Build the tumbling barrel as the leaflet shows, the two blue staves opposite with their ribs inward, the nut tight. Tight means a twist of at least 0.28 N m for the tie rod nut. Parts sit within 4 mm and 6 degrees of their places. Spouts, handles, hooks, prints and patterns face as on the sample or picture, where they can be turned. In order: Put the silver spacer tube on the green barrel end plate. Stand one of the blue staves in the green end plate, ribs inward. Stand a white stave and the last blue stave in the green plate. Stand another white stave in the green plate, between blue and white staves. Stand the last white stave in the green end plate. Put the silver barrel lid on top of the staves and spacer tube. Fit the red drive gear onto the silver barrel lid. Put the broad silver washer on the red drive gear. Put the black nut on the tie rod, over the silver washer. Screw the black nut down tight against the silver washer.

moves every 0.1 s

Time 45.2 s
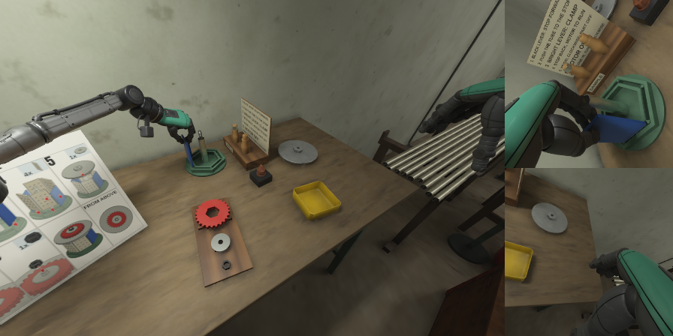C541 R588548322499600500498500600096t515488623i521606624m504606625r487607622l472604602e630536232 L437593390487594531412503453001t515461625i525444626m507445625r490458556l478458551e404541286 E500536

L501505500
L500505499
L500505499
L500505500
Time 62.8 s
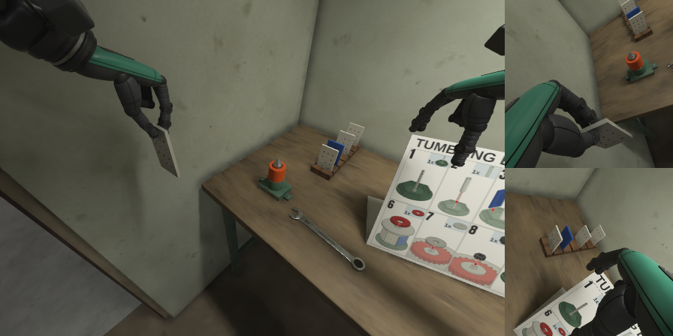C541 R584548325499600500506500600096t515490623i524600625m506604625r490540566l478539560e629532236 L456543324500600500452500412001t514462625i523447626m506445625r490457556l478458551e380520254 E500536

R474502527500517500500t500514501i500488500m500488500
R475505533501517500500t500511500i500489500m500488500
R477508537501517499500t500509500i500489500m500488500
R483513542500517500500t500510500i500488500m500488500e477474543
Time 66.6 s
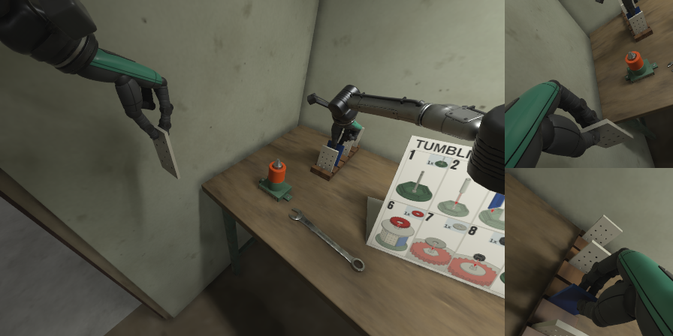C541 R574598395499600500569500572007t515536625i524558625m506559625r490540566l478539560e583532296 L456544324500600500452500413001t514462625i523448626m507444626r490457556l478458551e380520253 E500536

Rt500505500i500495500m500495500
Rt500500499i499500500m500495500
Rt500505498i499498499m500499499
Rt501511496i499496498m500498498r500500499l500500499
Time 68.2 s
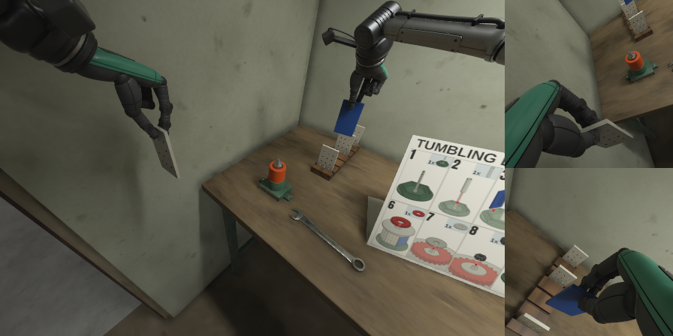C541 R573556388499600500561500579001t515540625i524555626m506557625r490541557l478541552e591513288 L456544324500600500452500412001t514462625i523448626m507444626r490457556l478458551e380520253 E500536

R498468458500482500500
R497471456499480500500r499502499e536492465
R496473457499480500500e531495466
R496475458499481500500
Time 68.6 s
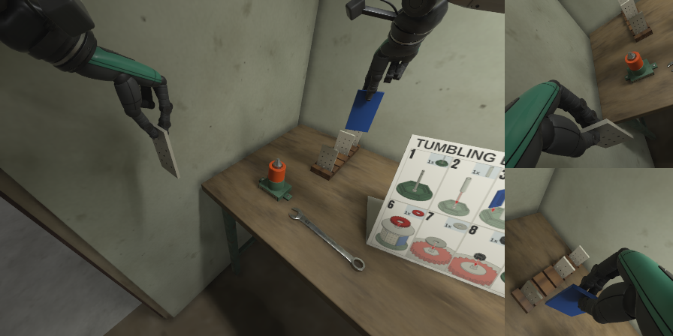C541 R572542370500600501537499593001t515540625i524555626m506557625r490543556l478541551e607509273 L456543324500600500452500413001t514462625i523448626m507444626r490457556l478458551e380520253 E500536

R496477458499480500500
R497480457499480500500
R497482457499481500500
R497484457499481500500
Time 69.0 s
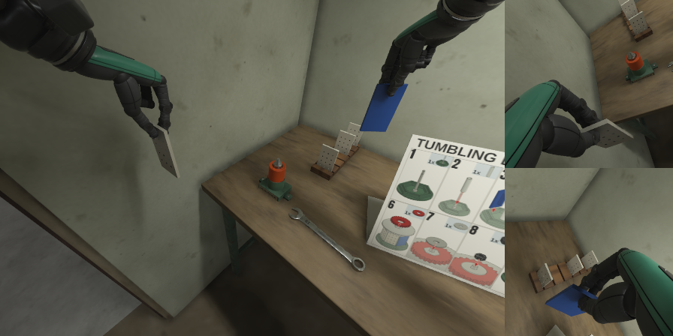C541 R571534353500600501512499599001t515540625i524555626m506557625r490543556l478541551e617512260 L456543324500600500452500413001t514462625i523448626m507444626r490457556l478458551e380520253 E500536

R497486458499480500500e516510473
R497486459500480500500e513509475
R497489463499483500500
R497491469499486500500 Lt505486495
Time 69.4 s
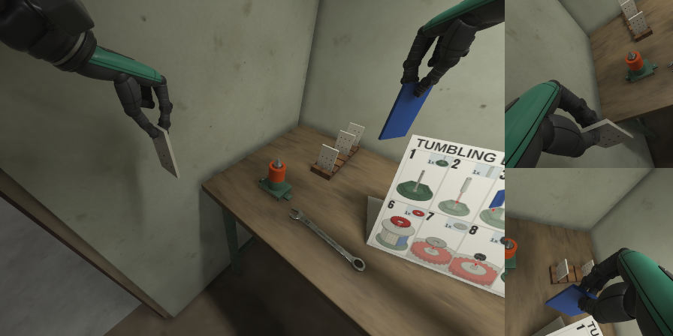C541 R570527333501600501481499598001t515540625i524555626m506557625r490543556l478541551e623517250 L456543324500600500452500413001t514462625i523448626m507444626r490457556l478458551e380520253 E500536

R498494480499490500500
R499497492
hold
R500500500
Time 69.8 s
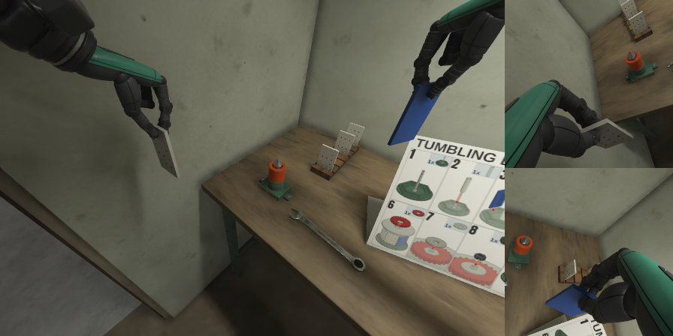C541 R570526328501600501472500596001t515540625i524555626m506557625r490543556l478541551e625518248 L456543324500600500452500412001t515462625i523447626m507445626r490457556l478458551e380520253 E500536

hold
B500499500
B498497499
B496494498
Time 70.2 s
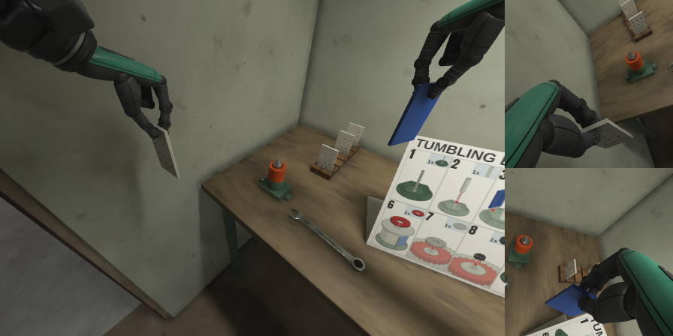C541 R570526328501600500472500596001t515540625i524555626m506557625r490543556l478541551e625518247 L456543324500600500452500413001t515462625i523447626m507445626r490457556l478458551e380520253 E500536

B495490498
B493486497
B491482496
B490479495
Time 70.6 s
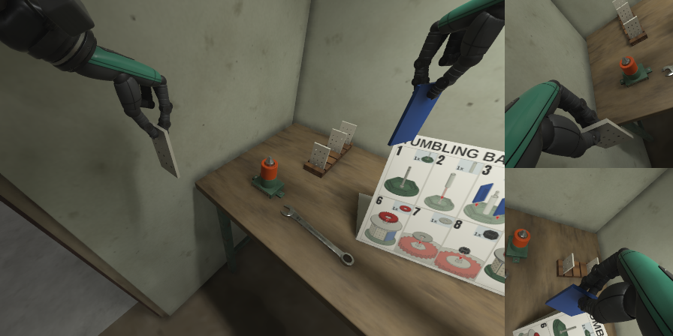C541 R570526328501600500472500596001t515540625i524555626m506557625r490543556l478541551e625518247 L456543324500600500452500413001t515462625i523447626m507445626r490457556l478458551e380520253 E500536

Rt503515495 B488476494
B486474493
B485471493
B484468492
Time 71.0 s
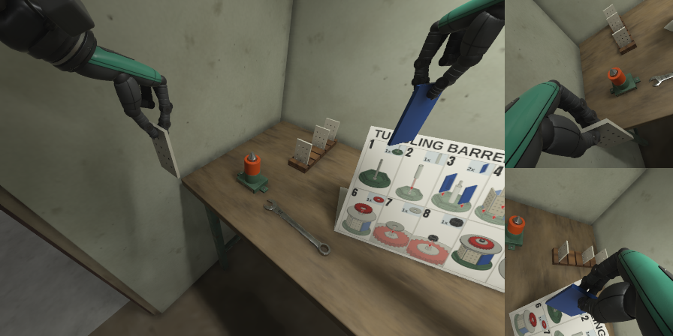C541 R570526328501600500472500596001t515540625i524555626m506556625r490543556l478541551e625518248 L456543324500600500452500413001t515462625i523447626m507445626r490457556l478458551e380520253 E500536

B482465491
B481463491
B480461491
B479459490
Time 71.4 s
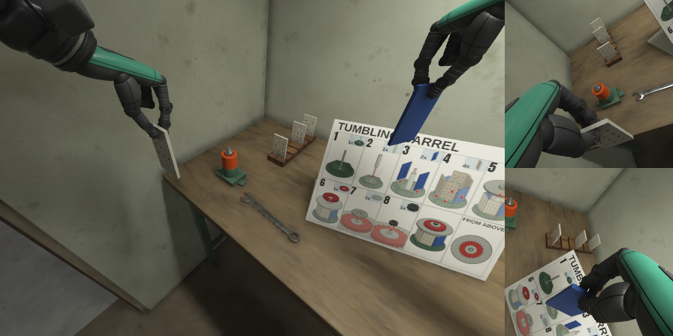C541 R570526328501600500472500596001t515540625i524555626m506556625r490543556l478541551e625518247 L456543324500600500452500413001t515462625i523447626m507445626r490457556l478458551e380520253 E500536

B478457489
B477455489
B476454489
B476453488
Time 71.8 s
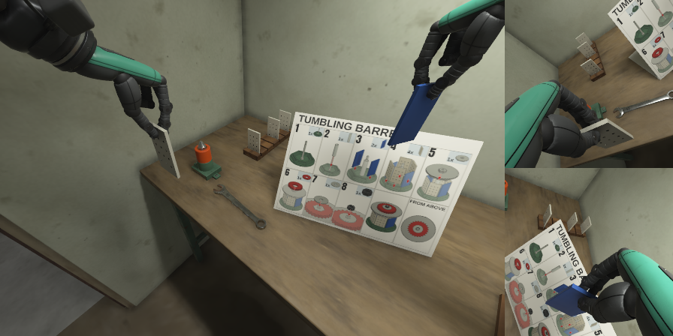C541 R570526328501600500472500596001t515540625i524555626m506556625r490543556l478541551e628518246 L456543324500600500452500413001t515462625i523447626m507445626r490457556l478458551e383520252 E500536

B476453488
B475453488
B475452489
B475452488
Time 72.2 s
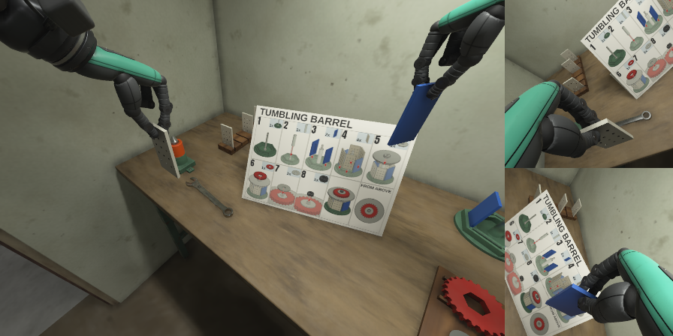C541 R570526328501600500472500596001t515540625i524555626m506556625r490543556l478541551e625519247 L456543324500600500452500413001t515462625i523447626m507445626r490457556l478458551e380520253 E500536

B475452488
B476453488
B477454489
B477455489
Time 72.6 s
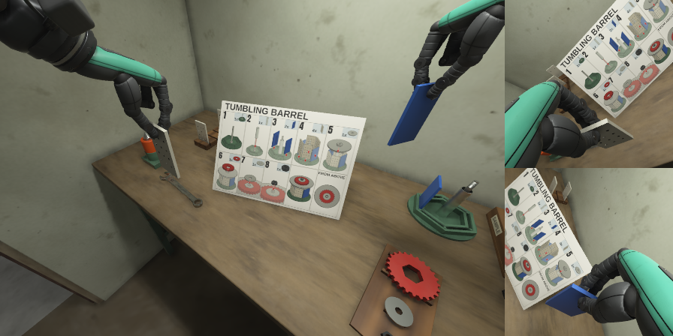C541 R570526328500600500472500596001t515540625i524555626m506556625r490543556l478541551e624519248 L456543324500600500452500413001t515462625i523447626m507445626r490457556l478458551e380520254 E500536

B477456489
B478458490
B479460490
B480462491
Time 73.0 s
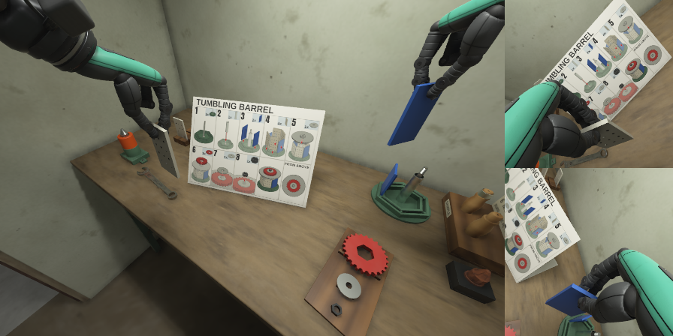C541 R570526328500600500472500596001t515540625i524555626m506556625r490543556l478541551e624519248 L456543324500600500452500413001t515462625i523447626m507445626r490457556l478458551e380520254 E500536

B482464491
B483467492
B484469492
B486472493
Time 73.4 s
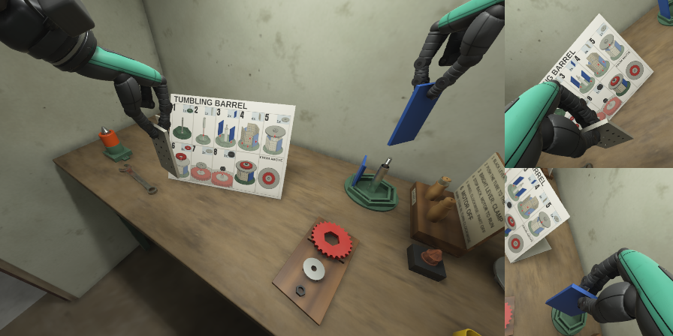C541 R570526328500600500472500596001t515540625i524555626m506556625r490543556l478541551e626519246 L456543324500600500452500413001t515462625i523447626m507445626r490457556l478458551e381520253 E500536

B488475494
B489478495
B490481495
B492485496
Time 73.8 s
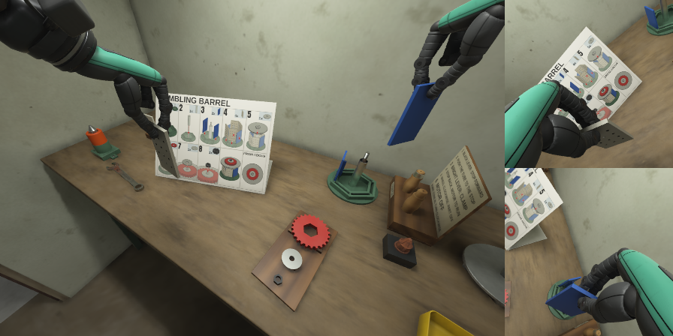C541 R570526328500600500472500596001t515540625i524555626m506556625r490543556l478541551e625519247 L456543324500600500452500413001t515462625i523447626m507445626r490457556l478458551e381520253 E500536

Lt503486496i498509496 B494488497
B496491498
B497495499
hold
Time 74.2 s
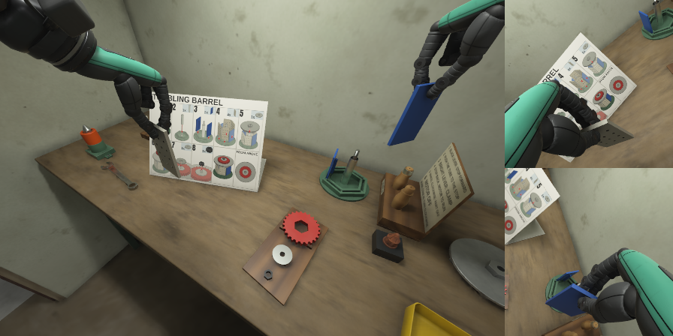C541 R570526328500600500472500596001t515540625i524555626m506556625r490543556l478541551e624519248 L456543324500600500452500413001t514462625i524447626m507444626r490457556l478458551e380520253 E500536

hold
hold
hold
hold
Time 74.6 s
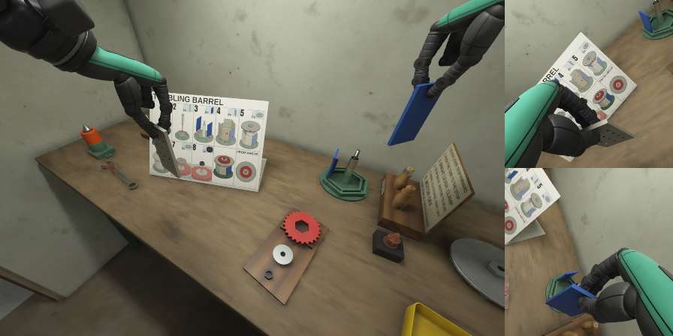C541 R570526328501600500472500596001t515540625i524555626m506556625r490543556l478541551e625518248 L456543324500600500452500412001t514462625i524447626m507444626r490457556l478458551e380520253 E500536

R506508508500495500500
R511516516500490500500t502514495i499492497m499493496
R516523524500486501500
R519527529500483501500
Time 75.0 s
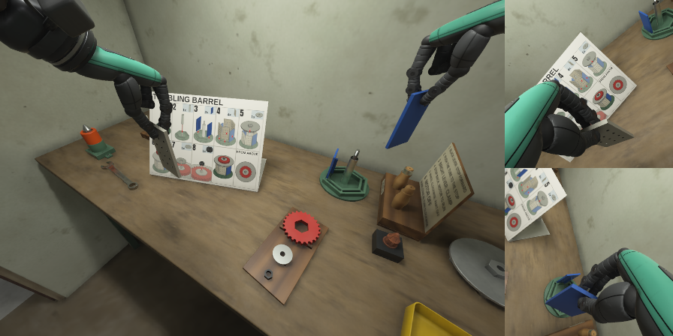C541 R574532335500600500460500592001t515540625i525555626m506556625r490543556l478541551e625521249 L456543324500600500452500412001t514462625i524447626m507444626r490457556l478458551e380520253 E500536

R521530531500482501500
R521531531501482501500
R521531530501481501500
R521530530501481501500
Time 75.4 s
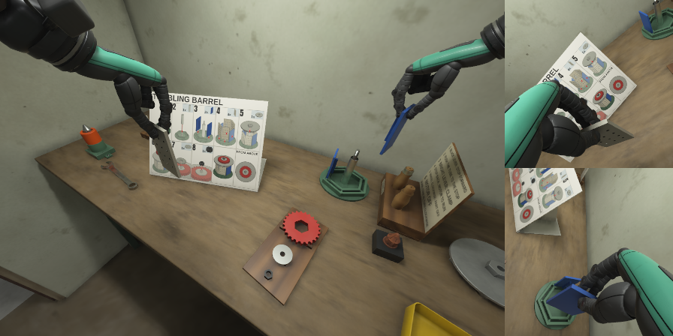C541 R582546348498600500436499577001t515540625i525555626m506556625r490543556l478541551e623523255 L456543324500600500452500412001t514462625i524447626m507444626r490457556l478458551e380520253 E500536

R521530530501481501500
R519530529501482500500e485500529
R516534524501485500500
R512539518501489500500
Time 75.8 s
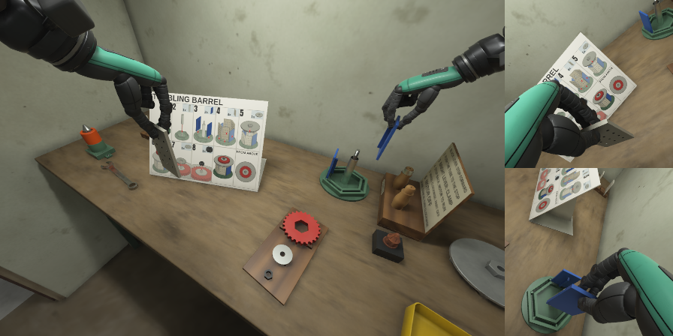C541 R590559361497600500419498558001t515540625i525555626m506556625r490543556l478541551e617524267 L456543324500600500452500412001t514462625i524447626m507444626r490457556l478458551e380520253 E500536

R507546510
R503550503501499500500
R501548499
R500542499e502511499
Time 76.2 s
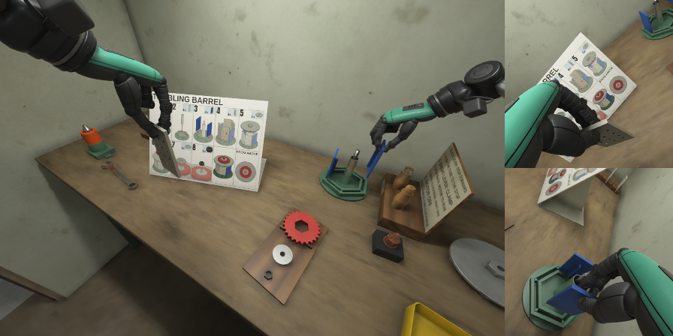C541 R592581363497600500416497554001t515540625i525555626m506556625r490543556l478541551e616532269 L456543324500600500452500413001t514462625i524447626m507444626r490457556l478458551e380520253 E500536

R500531500e500506501
R499520500
R499509500
hold
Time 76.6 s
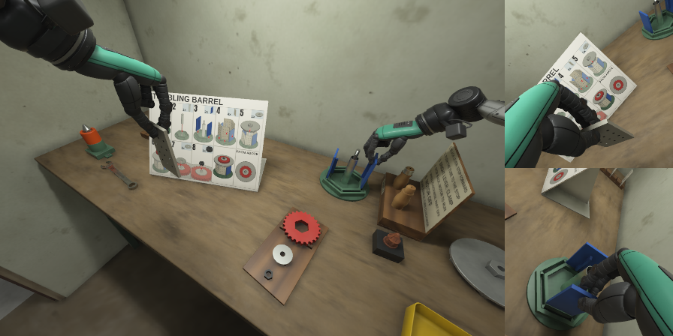C541 R592591363497600501416497555001t515540625i525555626m506556625r490543556l478541551e616534270 L456543324500600500452500413001t514462625i524447626m507444626r490457556l478458551e380520253 E500536

hold
hold
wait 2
R501499500
R503500501499499500500 Lt504486495i498510496
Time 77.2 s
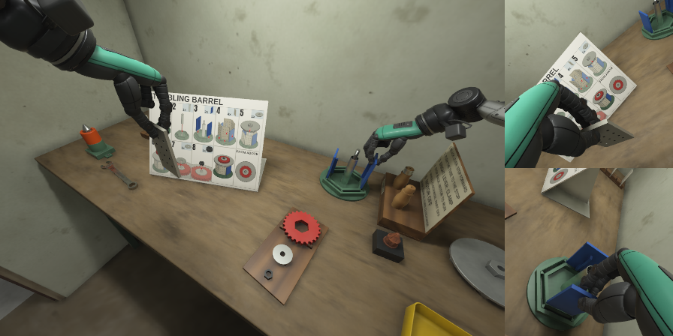C541 R592591363497600501416497555001t515540625i525555626m506556625r490543556l478541551e616534270 L456543324500600500452500413001t514462625i524447626m507444626r490457556l478458551e380520253 E500536

R504501501498499499500
R503502501
R502503501
R501504500m500494498
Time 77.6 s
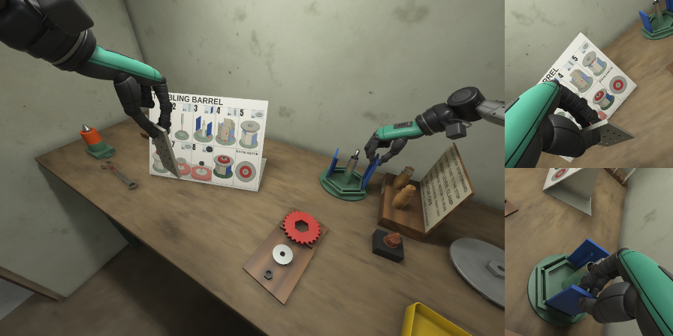C541 R594592364498600499416499554001t515540625i525555626m506556625r490543556l478541551e615534271 L456543324500600500452500412001t515462625i525448625m507444626r490457556l478458551e380520253 E500536

R500504500
R500505500
R500505500
R500505499
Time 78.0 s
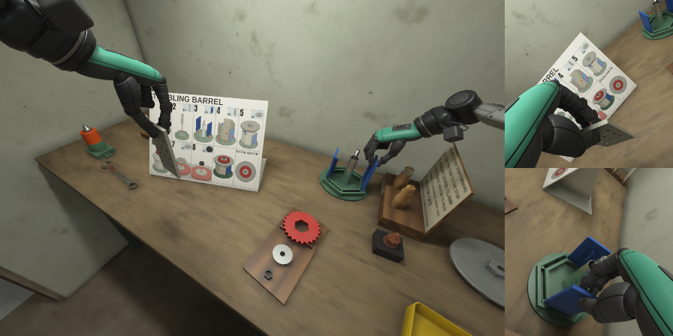C541 R594593364498600499416498554001t515540625i525555626m506557625r490543556l478541551e615535272 L456543324500600500452500412001t515462625i525448625m507444626r490457556l478458551e380520253 E500536

R500499500
R500499499
hold
hold
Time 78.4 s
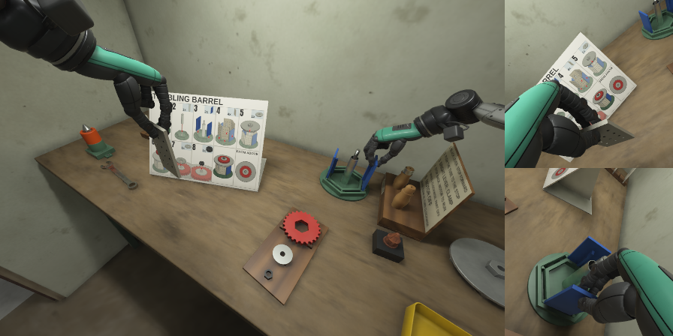C541 R594593364498600499416499554001t515540625i525555626m506557626r490543556l478541551e615535272 L456543324500600500452500413001t515462625i525448625m507444626r490457556l478458551e380520253 E500536

hold
hold
R500495500m500493496
R500491500
R500492500
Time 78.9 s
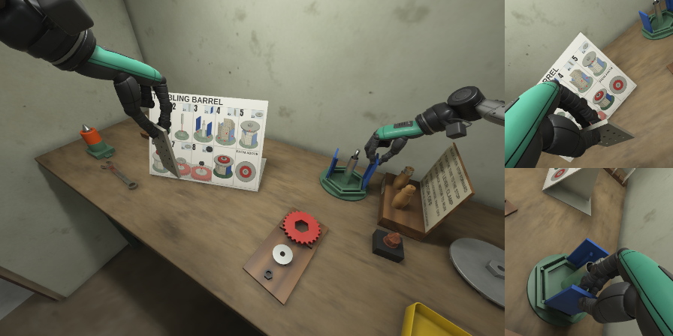C541 R594591364498600499416499554001t515540625i525555626m507557625r490543556l478541551e615534271 L456543324500600500452500413001t515462625i525448625m507444626r490457556l478458551e380520253 E500536

hold
hold
hold
R500500500500501500500
R499500499501503500500
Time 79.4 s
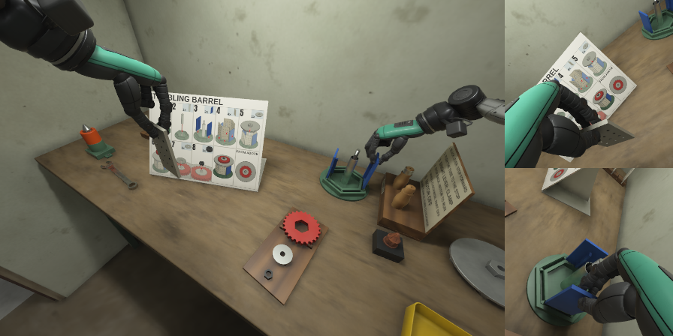C541 R594591364498600499416499555001t515540625i525555626m507557625r490543556l478541551e615534271 L456543324500600500452500413001t515462625i525448625m507444626r490457556l478458551e380520253 E500536

R499501499501504500500
R501503499
R501505500
R500505500
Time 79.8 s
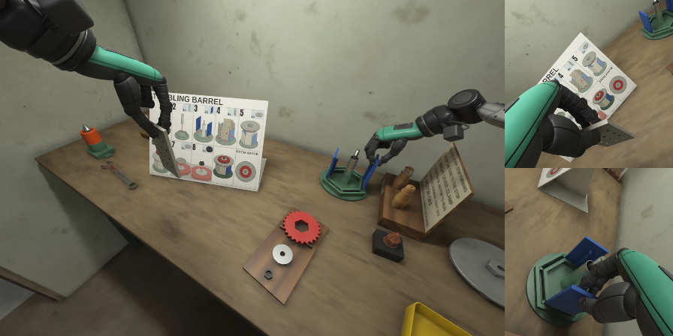C541 R594592364498600500418498557001t515540625i525555626m507557625r490543556l478541551e616535270 L456543324500600500452500413001t515462625i525448625m507444626r490457556l478458551e380520253 E500536

R499505500
R500505500
R500505500501500500500
R500505499
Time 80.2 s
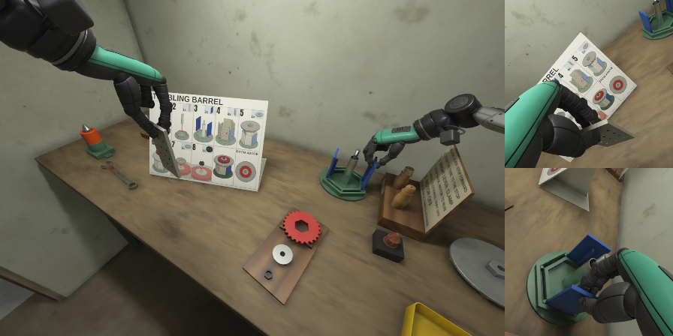C541 R594594364498600500418498557001t515540625i525555626m507557625r490543556l478541551e616535270 L456543324500600500452500413001t515462625i525448625m507444626r490457556l478458551e380520253 E500536

R500505499
R500505500 Lt505486495i496510496
R500504500
hold
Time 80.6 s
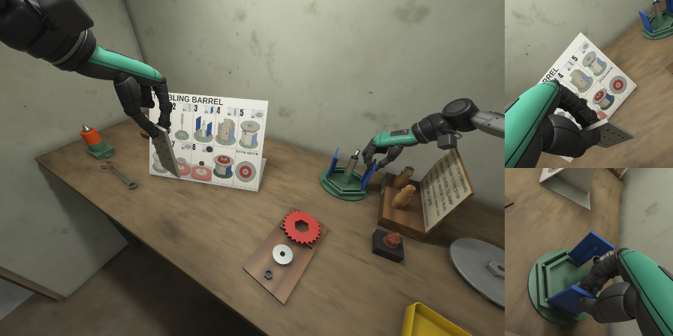C541 R594597364498600501418498557001t515540625i525555626m507557625r490543556l478541551e616536270 L456543324500600500452500412002t515462625i523447626m507445626r490457556l478458551e380520253 E500536

hold
Rt502511496i498494498m499495498
Rt501504499i499498499m500498499
Rt500499500i500501500m500501500
Rt500499500i500501500m500501500
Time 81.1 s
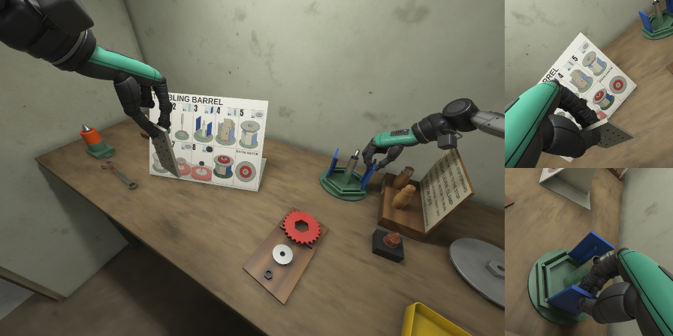C541 R594597364498600501418498557003t515538625i524556626m507557625r490543556l478541551e616536270 L456543324500600500452500413002t515462625i523447626m507445626r490457556l478458551e380520253 E500536

Rt500498500i500502500m500502500
Rt500498500i500502500m500502500
Rt500493500i500505500m500506500r500499501l500499501
Ri500506500r500499502l501498503
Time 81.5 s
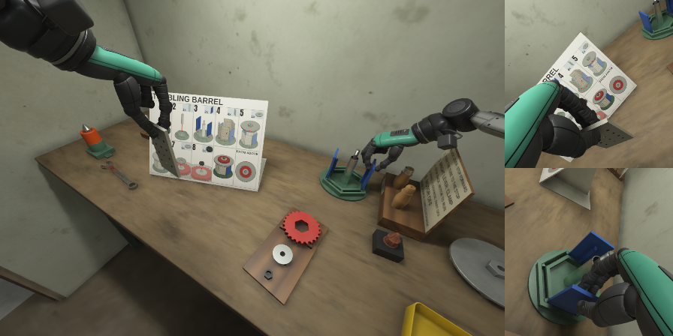C541 R594597364498600501418498557009t515535625i524559626m507561625r490543556l478541551e616536270 L456543324500600500452500413002t515462625i523447626m507445626r490457556l478458551e380520253 E500536

Rm500503500r500498506l501498505
Ri499502500m500499500r500499504
Rm500499500r500499507
Rt500500499r500499505l500500502
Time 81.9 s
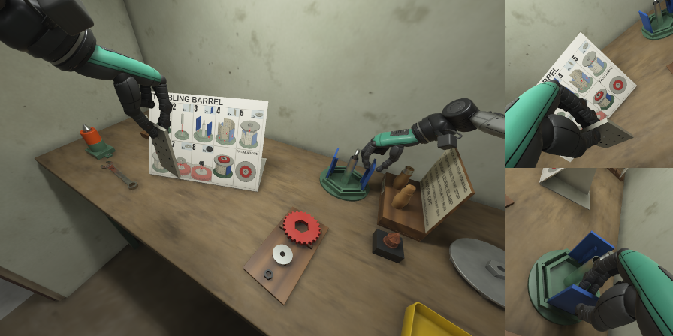C541 R594597364498600501418498557017t515531625i524563626m507563625r490541563l479539556e616536270 L456543324500600500452500413002t515462625i523447626m507445626r490457556l478458551e380520253 E500536

R499497500r500499503
R499485500r500500502l500500502
R500470500
R501458500l501500502e500483499
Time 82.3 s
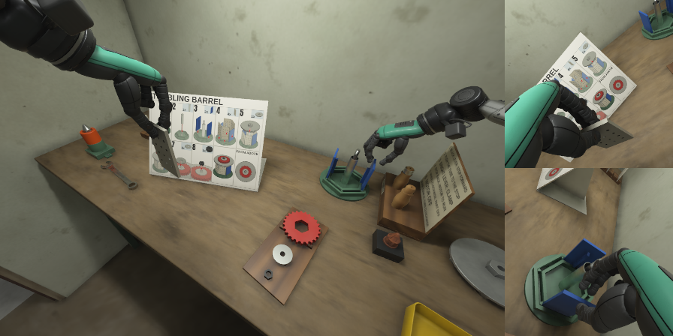C541 R594588364498600501418498557017t515531624i523563626m507563625r490540566l478539558e616535269 L456543324500600500452500413002t515462625i523447626m507445626r490457556l478458551e380520253 E500536

R500450499 Lt503486495
R499447499
R500451499
R500457501
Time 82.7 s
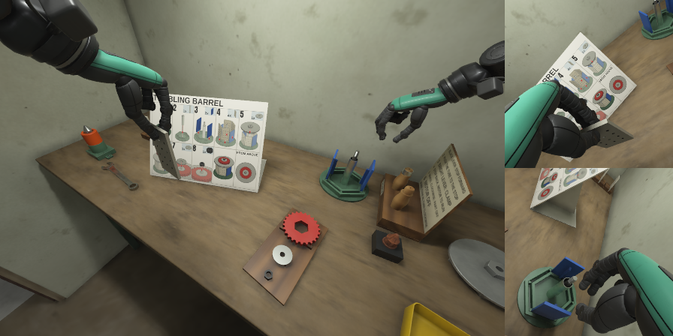C541 R594567364498600501418497557017t515531624i523563626m507563625r490540566l479539559e616528269 L456544324500600500452500413001t514462625i523448626m507445626r490457556l478458551e380520253 E500536

R500466501
R500481500
hold
hold
hold
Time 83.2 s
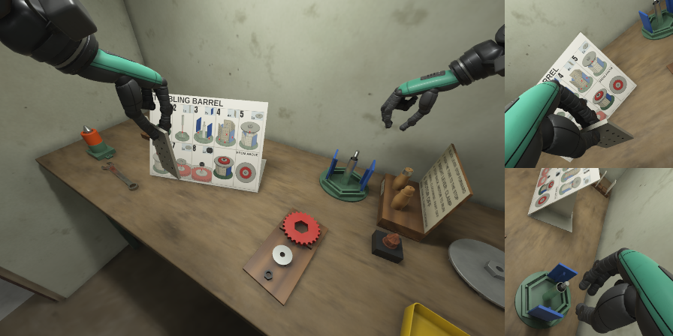C541 R594560364498600501418498557017t515531624i523563626m507563625r490540566l479539559e615525270 L456544324500600500452500412001t514462625i523448626m507445626r490457556l478458551e380520253 E500536

R500500500 B500500497
B500500490
B501499479
B502498467
